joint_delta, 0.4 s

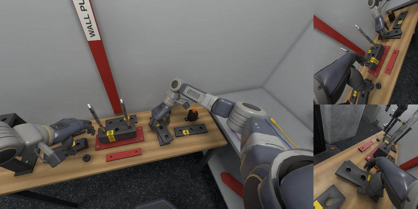R joints 30 66 -86 53 108 -83 -84, 494 -125 802, -16 -2 -99, -25 97 3, 65, tips 15 6 125, 24 86 126, 7 86 126, -10 41 61, -22 40 55. L joints 80 94 -91 131 75 -51 21, 386 195 971, 6 4 -100, -82 57 -2, 67, tips 15 -5 124, 24 -88 126, 6 -88 125, -9 -40 66, -22 -39 60. Torso joints 556. Base. Head -12 48. Camera 111 -16 1416, 66 -15 -74, -22 -98 0

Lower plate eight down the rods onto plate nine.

R647528493681488542658498t500501500i500500500m499500500r500500503l501500502 L274425412468296482621501t500501500i500500500m500500500r500500500l500500499 T501 B500500500
